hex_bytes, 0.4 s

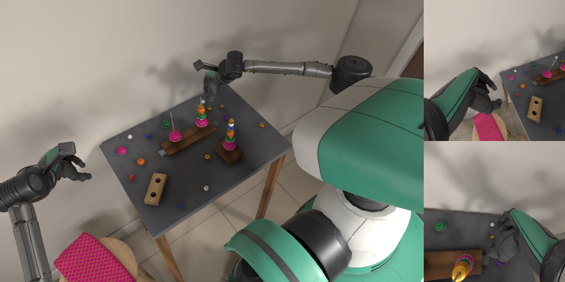R -26 755 751, -26 95 -19, -21 14 97, 13, tips 17 27 106, 17 67 108, 7 44 75, -10 40 66, -22 39 60. L -321 620 370, 34 91 26, 59 1 -81, 13, tips 15 -27 124, 15 -66 125, 6 -44 74, -10 -40 66, -22 -39 59. Base. Camera 841, -1 81 59, 100 1 0

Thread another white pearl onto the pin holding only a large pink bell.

761A8D98471F877A9BDBD800800800800800800800800800800800800800800800800800800800800800DD5800800800800800800800800800800800800800800800800800800
